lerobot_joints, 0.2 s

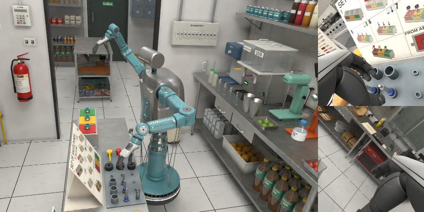R joints 148 70 -81 95 -84 110 -154, 403 -409 486, 0 0 -100, 100 0 0, 96, tips 15 -12 123, 21 106 124, 4 106 125. L joints 90 98 -89 101 65 -52 44, 437 600 121, 1 -2 -100, -85 -53 0, 41, tips 15 -19 125, 24 -75 125, 7 -75 125. Torso joints 264. Base. Camera 731 1739 1039, -34 -84 -42, -94 34 8
{"right_j1.pos": 148.2, "right_j2.pos": 69.8, "right_j3.pos": -80.9, "right_j4.pos": 94.7, "right_j5.pos": -83.9, "right_j6.pos": 110.0, "right_j7.pos": -153.6, "right_grip.pos": 100, "right_thumb_x.pos": 15.0, "right_thumb_y.pos": -12.0, "right_thumb_z.pos": 123.1, "right_index_x.pos": 21.2, "right_index_y.pos": 105.6, "right_index_z.pos": 124.3, "right_middle_x.pos": 4.0, "right_middle_y.pos": 106.3, "right_middle_z.pos": 125.3, "left_j1.pos": 90.3, "left_j2.pos": 98.4, "left_j3.pos": -89.4, "left_j4.pos": 100.6, "left_j5.pos": 65.5, "left_j6.pos": -51.9, "left_j7.pos": 44.3, "left_grip.pos": 43, "left_thumb_x.pos": 14.8, "left_thumb_y.pos": -18.9, "left_thumb_z.pos": 124.7, "left_index_x.pos": 23.5, "left_index_y.pos": -74.8, "left_index_z.pos": 125.1, "left_middle_x.pos": 6.7, "left_middle_y.pos": -74.7, "left_middle_z.pos": 125.1, "t1.pos": 264.1, "forward.pos": 0.0, "left.pos": 0.0, "turn_left.pos": 0.0}

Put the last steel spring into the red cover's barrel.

{"right_j1.pos": 148.2, "right_j2.pos": 69.8, "right_j3.pos": -80.9, "right_j4.pos": 94.8, "right_j5.pos": -83.9, "right_j6.pos": 110.0, "right_j7.pos": -153.6, "right_grip.pos": 100, "right_thumb_x.pos": 15.0, "right_thumb_y.pos": -12.0, "right_thumb_z.pos": 123.1, "right_index_x.pos": 21.2, "right_index_y.pos": 105.6, "right_index_z.pos": 124.3, "right_middle_x.pos": 4.0, "right_middle_y.pos": 106.3, "right_middle_z.pos": 125.3, "left_j1.pos": 89.3, "left_j2.pos": 98.9, "left_j3.pos": -90.3, "left_j4.pos": 90.9, "left_j5.pos": 72.0, "left_j6.pos": -47.0, "left_j7.pos": 33.8, "left_grip.pos": 43, "left_thumb_x.pos": 15.0, "left_thumb_y.pos": -18.7, "left_thumb_z.pos": 123.8, "left_index_x.pos": 23.5, "left_index_y.pos": -75.2, "left_index_z.pos": 125.2, "left_middle_x.pos": 6.7, "left_middle_y.pos": -74.8, "left_middle_z.pos": 125.1, "t1.pos": 264.5, "forward.pos": -0.1, "left.pos": 0.1, "turn_left.pos": 0.0}
